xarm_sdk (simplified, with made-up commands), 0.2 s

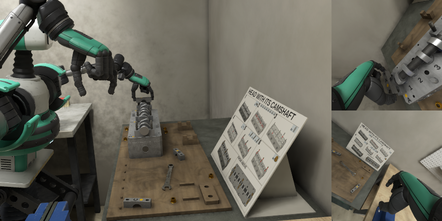R 348 -346 1216, 0 0 -100, 100 1 0, 30, tips 15 16 125, 15 78 126, 6 44 74, -10 40 66, -22 39 59. L 430 469 1009, 1 33 -95, -100 0 0, 47, tips 16 -6 125, 15 -92 126, 6 -45 62, -10 -43 56, -22 -42 51. Base. Camera 466 -1036 1341, 5 97 -26, 100 -6 -5
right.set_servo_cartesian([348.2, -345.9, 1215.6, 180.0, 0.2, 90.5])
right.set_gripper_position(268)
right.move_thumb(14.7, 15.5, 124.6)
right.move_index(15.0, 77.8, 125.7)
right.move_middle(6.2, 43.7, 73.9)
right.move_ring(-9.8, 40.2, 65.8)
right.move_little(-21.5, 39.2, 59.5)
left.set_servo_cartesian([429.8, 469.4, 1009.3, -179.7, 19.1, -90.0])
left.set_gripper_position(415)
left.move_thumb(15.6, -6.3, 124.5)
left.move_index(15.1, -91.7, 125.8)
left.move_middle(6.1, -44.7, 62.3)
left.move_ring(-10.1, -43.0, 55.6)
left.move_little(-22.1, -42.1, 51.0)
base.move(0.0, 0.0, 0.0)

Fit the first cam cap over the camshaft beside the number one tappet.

right.set_servo_cartesian([347.7, -346.6, 1215.3, 180.0, 0.2, 90.5])
right.set_gripper_position(269)
right.move_thumb(14.7, 15.6, 124.6)
right.move_middle(6.1, 44.0, 74.1)
right.move_ring(-9.8, 40.2, 66.0)
right.move_little(-21.4, 39.3, 59.5)
left.set_servo_cartesian([430.0, 468.0, 999.9, -179.7, 19.1, -89.9])
left.set_gripper_position(280)
left.move_thumb(16.2, -22.6, 123.5)
left.move_index(16.1, -75.5, 126.8)
left.move_middle(6.1, -44.7, 62.2)
left.move_ring(-10.2, -43.3, 55.4)
left.move_little(-21.7, -42.2, 51.1)
